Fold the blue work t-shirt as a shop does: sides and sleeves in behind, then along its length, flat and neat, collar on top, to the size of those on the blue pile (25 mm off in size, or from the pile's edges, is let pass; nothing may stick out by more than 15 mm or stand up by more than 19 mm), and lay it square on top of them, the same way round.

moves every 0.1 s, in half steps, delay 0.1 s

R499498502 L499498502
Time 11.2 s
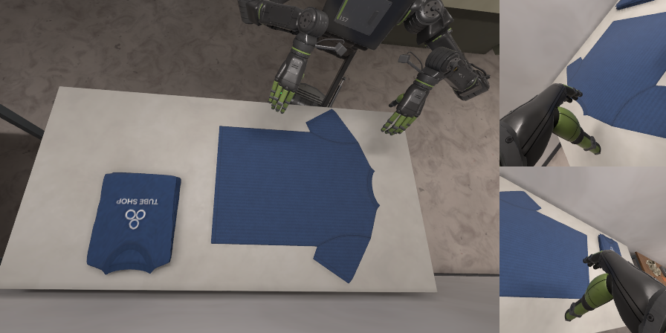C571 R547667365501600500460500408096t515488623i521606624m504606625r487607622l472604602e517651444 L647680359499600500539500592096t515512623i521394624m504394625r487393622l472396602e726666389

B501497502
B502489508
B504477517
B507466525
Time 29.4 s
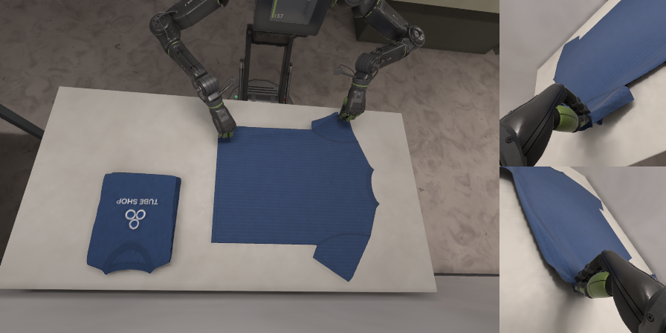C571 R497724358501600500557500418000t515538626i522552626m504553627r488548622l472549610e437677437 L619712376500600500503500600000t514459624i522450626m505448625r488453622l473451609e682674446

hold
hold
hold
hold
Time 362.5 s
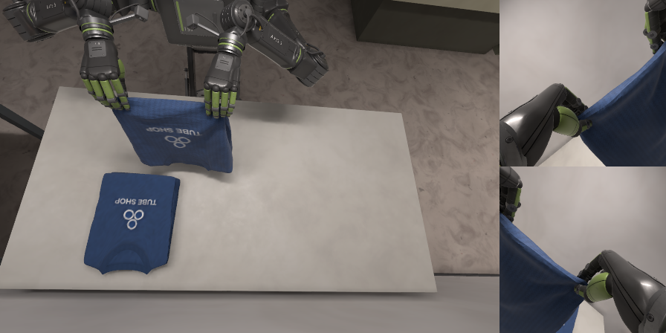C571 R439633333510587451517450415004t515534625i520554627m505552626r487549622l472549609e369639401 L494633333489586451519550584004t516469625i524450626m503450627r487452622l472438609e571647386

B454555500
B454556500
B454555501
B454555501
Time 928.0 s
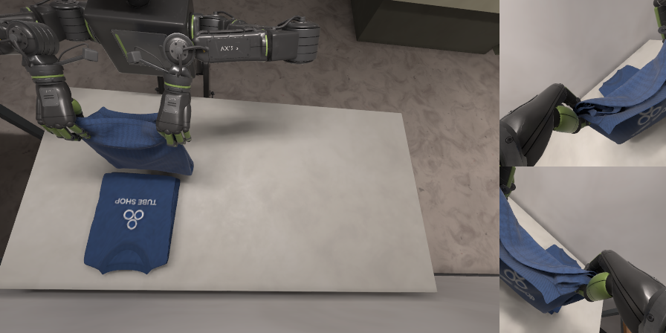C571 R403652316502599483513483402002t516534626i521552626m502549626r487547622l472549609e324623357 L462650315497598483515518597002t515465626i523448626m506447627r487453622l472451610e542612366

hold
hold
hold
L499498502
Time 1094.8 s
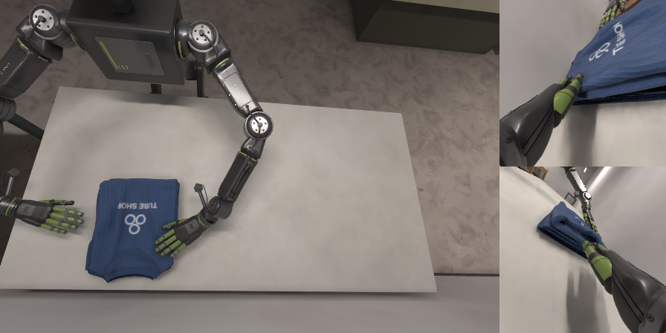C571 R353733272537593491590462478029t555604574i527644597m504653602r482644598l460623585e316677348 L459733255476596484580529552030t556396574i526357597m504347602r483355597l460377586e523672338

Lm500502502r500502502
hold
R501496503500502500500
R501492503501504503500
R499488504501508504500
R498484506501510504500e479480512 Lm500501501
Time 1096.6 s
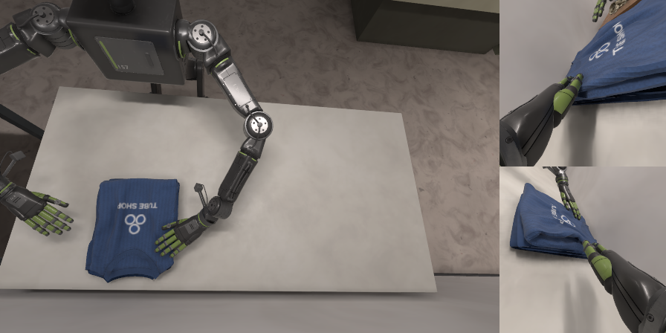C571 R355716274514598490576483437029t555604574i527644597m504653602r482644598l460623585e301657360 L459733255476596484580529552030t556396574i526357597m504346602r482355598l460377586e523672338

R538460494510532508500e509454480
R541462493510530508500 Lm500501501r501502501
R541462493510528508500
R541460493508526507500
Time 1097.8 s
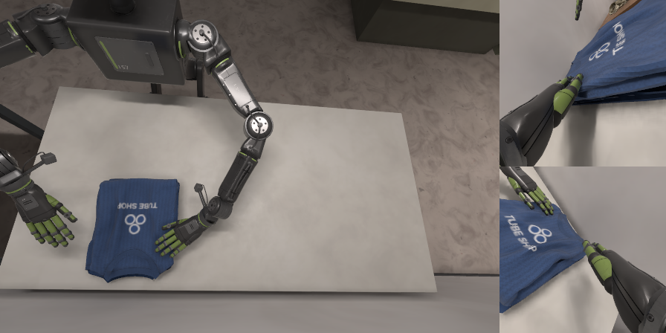C571 R371700270500600499544500410029t555604574i527644597m504653602r482644598l460623585e310643348 L459733255476596484580529552030t556396574i526357597m504347601r482355597l460377586e523672338

Rt502499501i500499501
Rt516486508i499493508m501496504r500495505
Rt523459526i498481518m501486512r501464521l502486511
Rt506430541i498472522m502470519r505417511l509445517
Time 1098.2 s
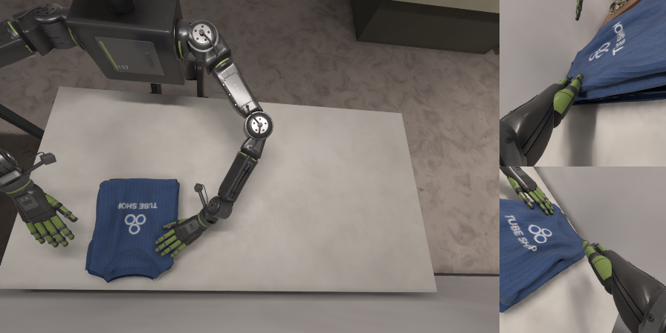C571 R371700270500600499544500410034t565596579i526639602m504651605r483640602l460622586e310643348 L459733255476596484580529552030t556396574i526357597m504347602r482355597l460377586e523672338

Rt466412542i498472518m502461517r507406469l517421490
Rt445425525i499481510m501472510r506438450l515437462
Rt452454506i499490504m500484503l514474463
Rt477477498m500494501l505498481
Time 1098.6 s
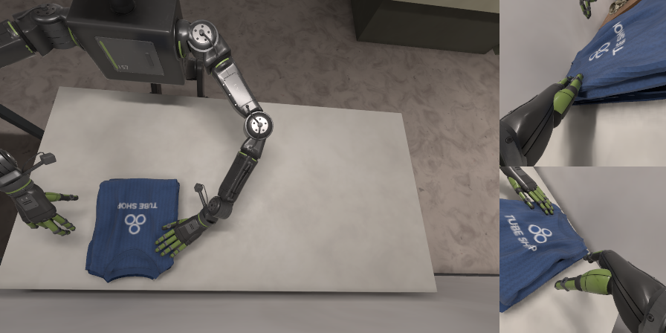C571 R371701270500600499544500410093t534502626i524608623m506611625r490540576l477539571e310643348 L459733255476596484580529552030t556396574i526357597m504347602r482355597l460377586e523672338

Rt491491497r500500495l501499494
R502498501498498499500t494509500i500488501m500491500r500501496l500500496
R504498501495492496500t495516501i500484501m500488500
R506498502494486494500t497516501i500486501m500488500l500501499
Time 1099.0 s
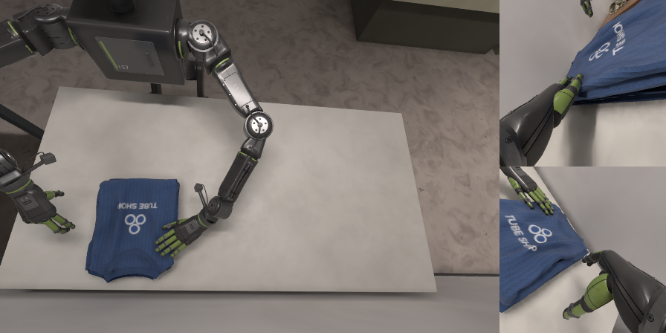C571 R371700270500600498546499411090t517495624i524598625m506602625r490540567l479538560e309643349 L459733255476596484580529552030t556396574i526357597m504347602r482355597l460377586e523672338

R508498503491482490500t499513500i500487500m500488500
R508498501489480490500t500513500i500487500m500488500
R510498501488476487500t500512500i500488500m500488500
R510498501486474486500t500504500i500495500m500488500
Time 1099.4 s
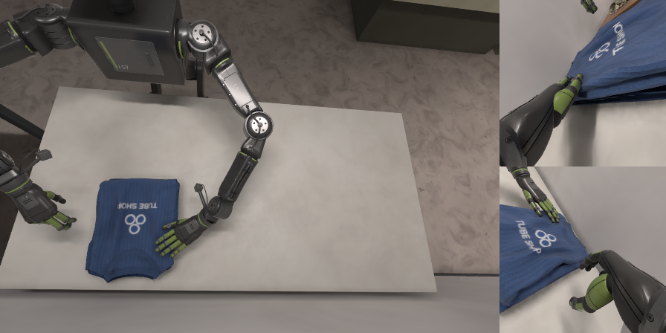C571 R373701270508599492557489419055t515513624i524580625m506586625r490540566l478539560e307647351 L459733255476596484580529552030t556396574i526357597m504347602r482355597l460377586e523672338

R510500501486474486500t500502500i500496500m500495500
R511498500484472486500t500502500m500495500 Lr500501502
R511498500482472485500t500503500m500497500
R511500500484472486500t500504499i500497499m500496499l500500499
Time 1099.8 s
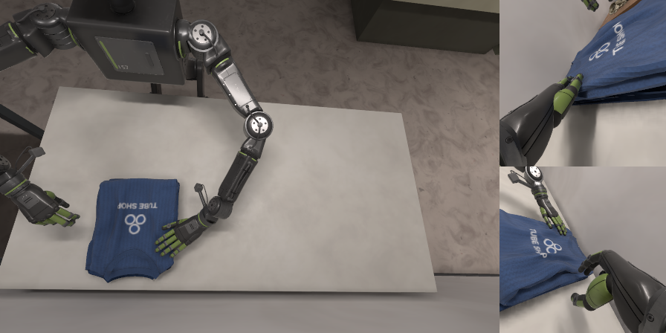C571 R376700269521596483571473435043t515517625i524575625m506577625r490540566l478539560e305654353 L459733255476596484580529552030t556396574i526357597m504347602r482355597l460377586e523672338

R511502500486472485500t500501500i500499500m500499500l501500500 Lr500500499
R513502500487472483500
R513504498490474481500e515544493
R513506498491476482500i500501500e519538488 Lr500500499
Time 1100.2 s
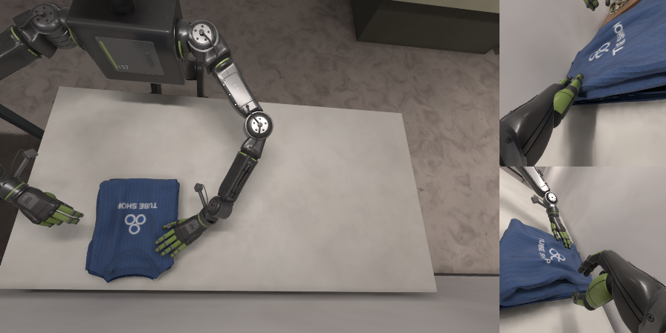C571 R379701269537591480578458454040t515519624i524574625m506575625r490540566l479539560e307664353 L459733255476596484580529552030t556396574i526357597m504347602r482355598l460377586e523672338

R513506498491478482500 Lr500500499
R511508500491478482500m500499500 Lr500500498
R511510500491478482500 Lr500500498
R511510498493480483500 Lr500499496
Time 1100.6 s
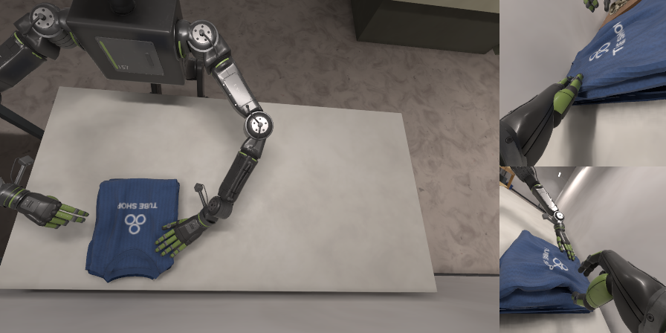C571 R381703268552583482578445470041t515519624i524574625m506575625r490540566l479539560e312673350 L459733255476596484580529552030t556396574i526357597m504347602r482356599l460377586e523672338

R511510498495482485500e538540482 Lr500498495
R509510499496484488500e538536484 Lr500497494
R508510501495486490500e535528485 Lr500499497
R506504500496490492500e528520487 Lr500499498
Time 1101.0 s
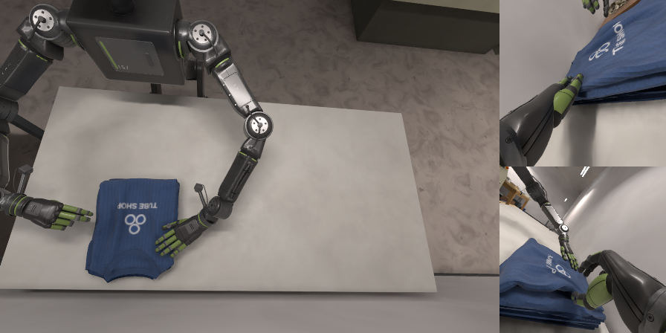C571 R384705268563576486574435483040t515519624i524575625m506574625r490540566l479539560e320680347 L459733255476596484580529552030t556396574i526357597m504346602r482353593l460377586e523672338

R504502501 Lr500502504
Lr500502505
Li501500500
Lr500502503
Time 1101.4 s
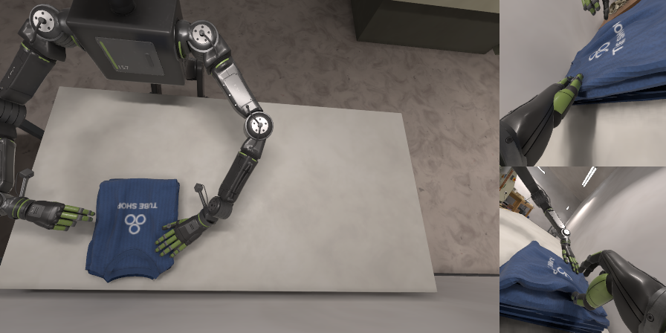C571 R385706267565575487573433486040t515519624i524575625m506574625r490540566l479539560e321681346 L459733255476596485580529552030t556396574i526357597m504346602r482353595l460377586e523672338

Lr500502503
hold
R502500501 Lr500502503
R506504500
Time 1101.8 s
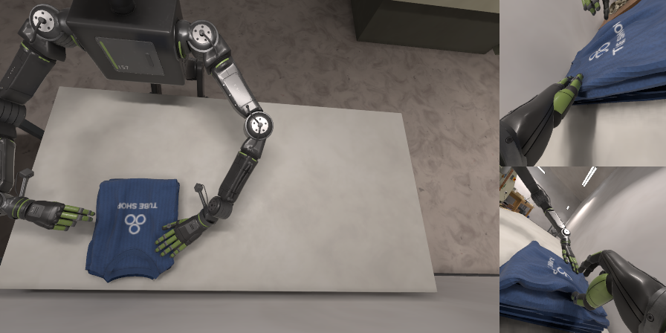C571 R385706267565575487573433486040t515519624i524575625m506574625r490540566l479539560e321681346 L459733255476596484580529552030t556396574i527356597m504346602r482354597l460377586e523672338

R510508501 Lr500502502
R513512500
R513514498
R516514497 Lr500502501
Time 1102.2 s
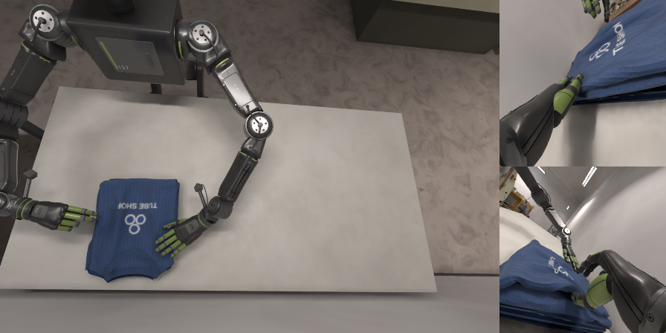C571 R387708267565575487573433486040t515519624i524575625m506574625r490540566l479539560e323683345 L459733255476596484580529552030t556396574i527356597m504347602r482356599l460377586e523672338

R516514497 Lr500502500
R517514500
R515514499 Lr500500497
R515512499 Lr500499497
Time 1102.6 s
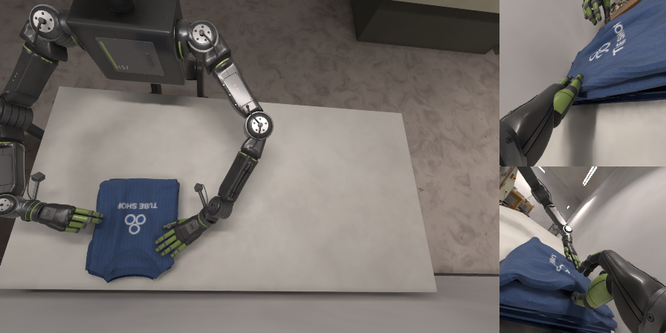C571 R390712266565575487573434486040t515519624i524575625m506574625r490540566l479539560e326685344 L459733255476596484580529552030t556396574i527356597m504347602r482356598l460377586e523672338

R513510500 Lr501501500
R511508500
R508506501 Li499500500
Lr500501502
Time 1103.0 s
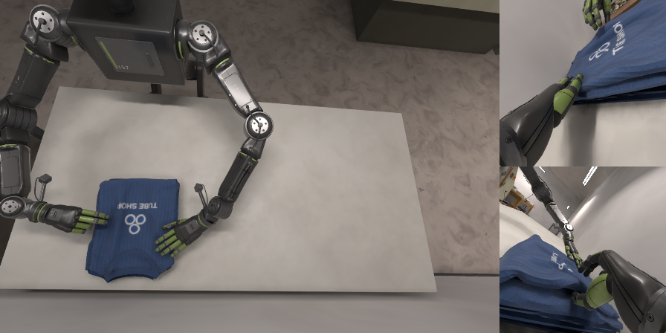C571 R393714265565575487573433486040t515519624i524575625m506574625r490540566l479539560e328686343 L459733255476596484580529552030t556396574i527356597m504347602r483356595l460377586e523672338

R499498502
Lr500502503
Lr500503505
hold
Rt500505500i500496500m500495500 Lr500502503
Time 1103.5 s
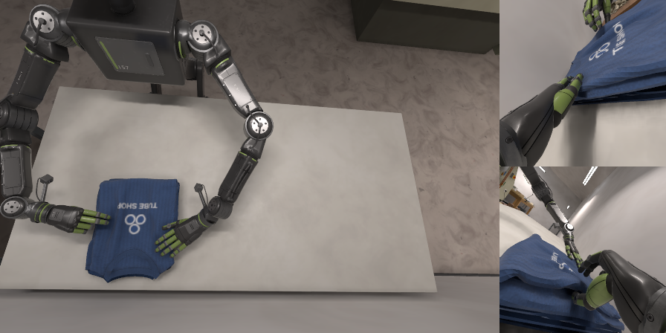C571 R393715265565575487573433486040t515519624i524575625m506574625r490540566l479539560e328686343 L459733255476596484580529552030t556396574i526356596m504347602r482356597l460377586e523672338

Ri500495500 Lr500501502
Rt500505500m500495500
Rt500505500i500495500m500495500
Rt500505500i500495500m500495500 Lr500501501
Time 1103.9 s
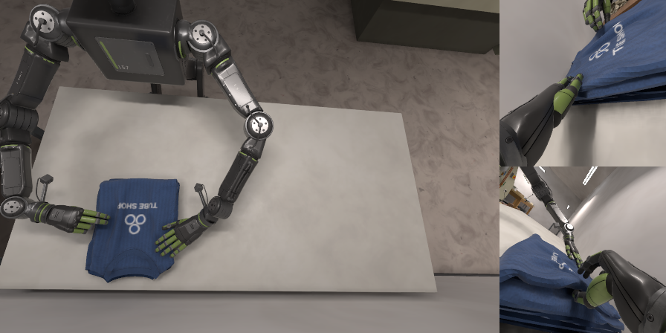C571 R393715265565575487573434486030t515524625i524570625m506569625r490540566l479539560e328686343 L459733255476596484580529552030t556396574i526356596m504347602r482355598l460377586e523672338

Rt500505500i500495500m500495500
Rt500505500i500495500m500495500
Rt500505500i500495500m500495500
Rt500505500i500495500m500495500
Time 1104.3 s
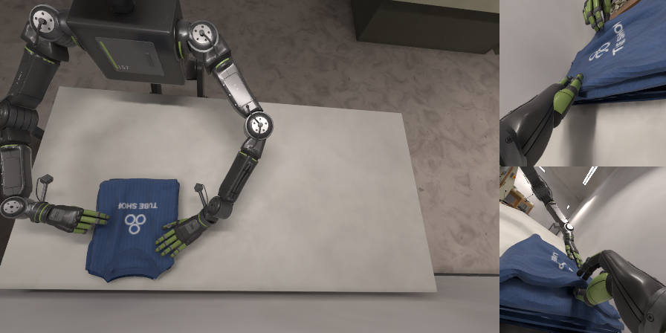C571 R393715265565575487573434486018t515530625i524563625m506562625r490540566l479539560e328686343 L459733255476596484580529552030t556396574i526356596m504347602r482355597l460377586e523672338

Rt500505500i500495500m500495500
Rt500505500i500495500m500495500
Rt500505500i500495500m500495500 Lr501502502
Rt500506500i500495500m500495500
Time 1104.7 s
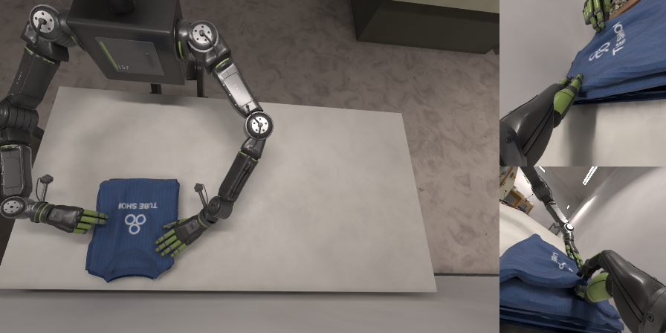C571 R393715265565575487573434486006t515536625i524557626m506556626r490540566l479539560e328686343 L459733255476596484580529552030t556396574i526356596m504347602r482355597l460377586e523672338

Rt500506500i500494500m500494500
Rt500507499i500493499m500494499
Rt500506499i499492498m500492498
Rt500509497i499495498m500495497
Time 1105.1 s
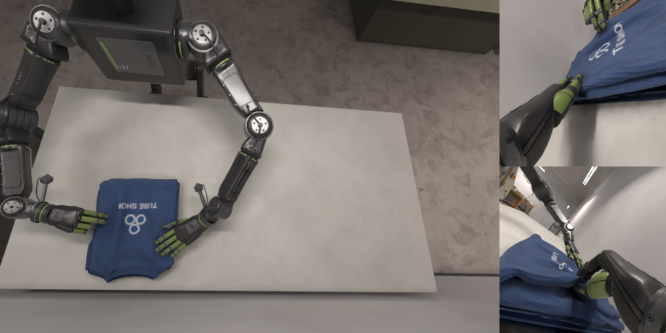C571 R393715265565575487573434486002t515536626i525553626m506553627r490540566l479539560e328686343 L459733255476596484580529552030t556396574i526356596m504347602r483355597l460377586e523672338

Rt501514496i498494498m499493496r500500498l500500498
Rt501519494i497492497m499491495r500500497
Rt501519494r500500497l500500497 Lr500501501
Rr500500497
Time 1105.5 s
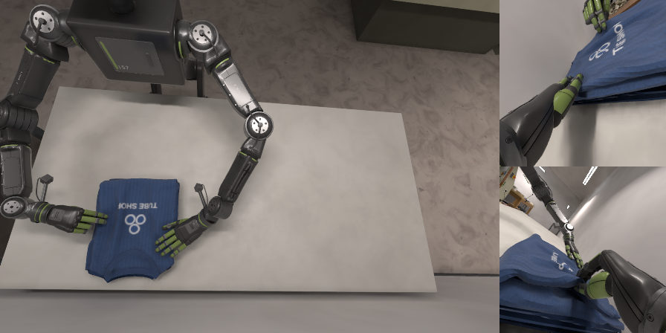C571 R393715265565575487573434486001t515536626i524552626m507553627r490540563l479539557e328686343 L459733255476596484580529552030t556396574i526356596m504347602r483355597l460377586e523672338

Rr500500497l501501498
R499498502r500500497l501501498
Rr500500497l500501498
R499500502l500500498 Lr500502502
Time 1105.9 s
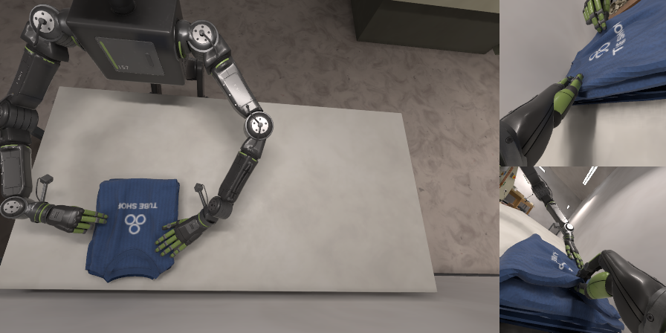C571 R393715265565575487573434486001t515536626i524552626m507553627r490540560l479540554e328686343 L459733255476596484580529552030t556396574i526356596m504347602r482355597l460377586e523672338

Rr500501497l500500498 Lm499502502
Rl500501498
R499498502
Rr499501499l500501499 Lr500501502
Rl500501499
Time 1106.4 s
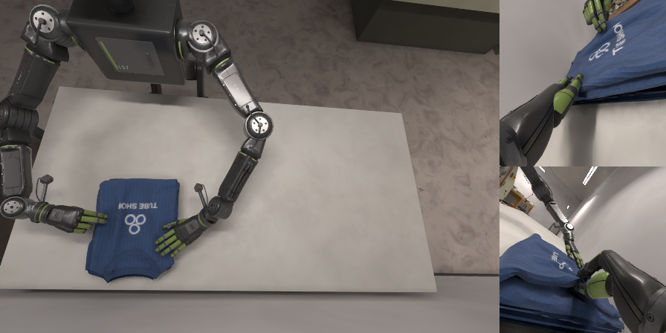C571 R393715265565575487573434486001t515536626i524552626m507553627r490541557l479541552e328686343 L459733255476596484580529552030t556396574i526356596m504347602r482355597l460377586e523672338

R499498502r499501499
Rr500501499
Lm500501501
hold
Rr500501500
hold
Lr501502502
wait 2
R497496503499500497500
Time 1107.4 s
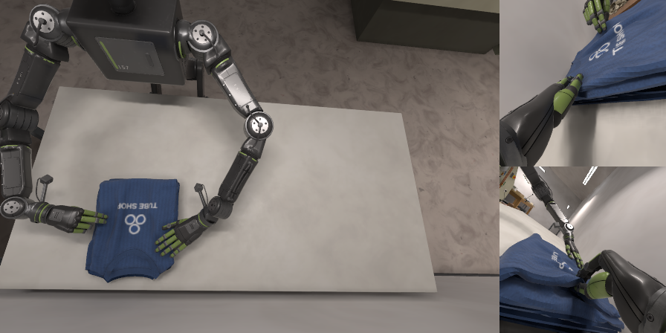C571 R393715265565575487573434486001t515536626i524552626m507553627r490543556l478542551e329686343 L459733255476596484580529552030t556396574i526356596m504347602r482355598l460377586e523672338

R495494502 Lm500501502r500502501
R493492502
R493488502499500497500 Lm500502502
R493490502
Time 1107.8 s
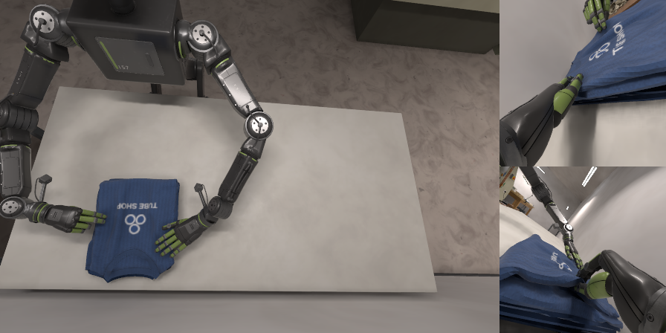C571 R392714265566574487572432486001t515536626i524552626m507553627r490543556l478542551e328686344 L459733255476596484580529552030t556396574i526356596m504346602r482356597l460377586e523672338

R493492502499498496500 Lr501502503
R491494501
R490496503499500496500 Lr500501503
R489498502499502496500
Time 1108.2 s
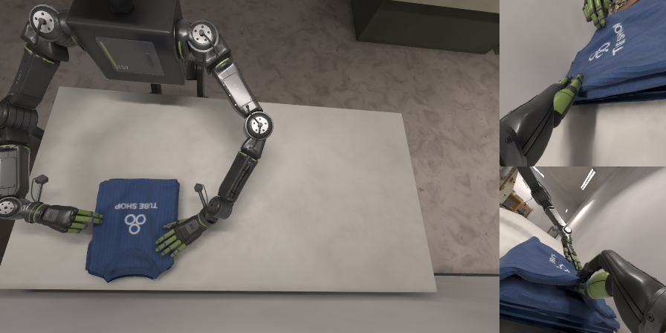C571 R390713265568572487571430487001t515536626i524552626m507553627r490543556l478542551e328686344 L459733255476596484580529552030t556396574i526356596m504347602r483355597l460377586e523672338

R489498502500500494500 Lr500502502
R489498502498500493500
R491498501498500495500
R491498501499500496500 Lr501502502
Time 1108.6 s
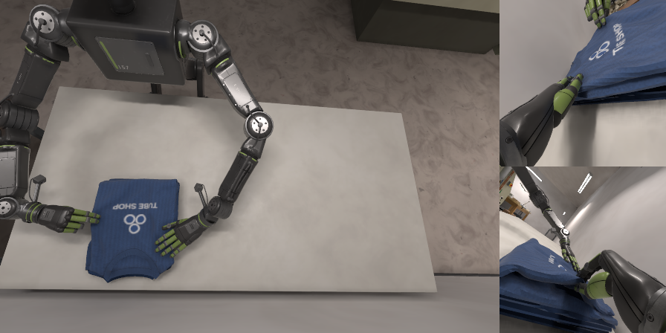C571 R388713265572568486567427487001t515536626i524553626m507553627r490543556l478542551e328687344 L459733255476596484580529552030t556396574i526356596m504347602r482357600l460377586e523672338

R493498502 Lr501502501
Lr501502500
hold
Lr500499496
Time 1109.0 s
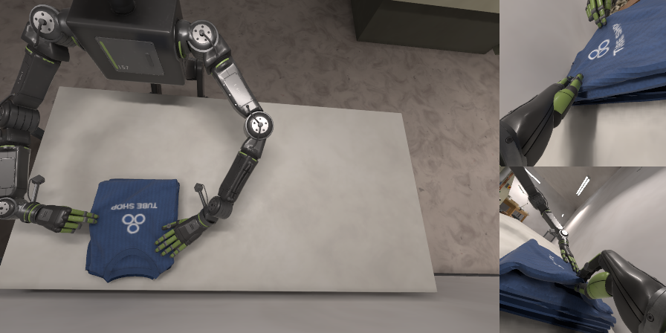C571 R386713265573567486566426487001t515536626i524553626m507553627r490543556l478542551e329687344 L459733255476596484580529552030t556396574i526356596m504347602r483357599l460377586e523672338

Lm500500501r500498496
Lr500499498
hold
Lm500501501r500499500
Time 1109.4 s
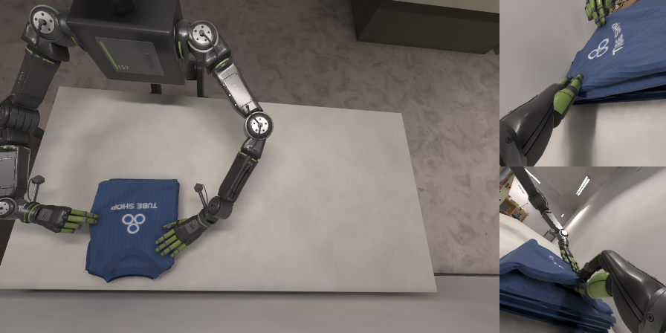C571 R387713265573567486566426487001t515536626i524553626m507553627r490543556l478542551e328687344 L459733255476596484580529552030t556396574i526356596m504346602r483354594l460377586e523672338

Lm500500499r500500501
Lm500500499r500501502
Lm500502502r500503504
Li501500501r500503504
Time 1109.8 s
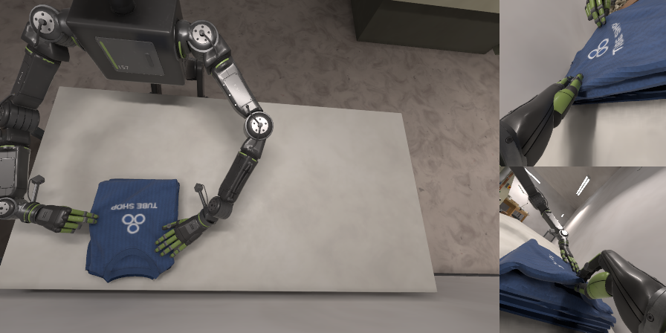C571 R386713265573567486566426487001t515536626i524553626m507553627r490543556l478542551e328687344 L459733255476596485580528552031t556396574i526356596m504345600r482354595l460377586e523672338

Lm500503503r500503504
Lm500503503
Li500500499
Li500499498
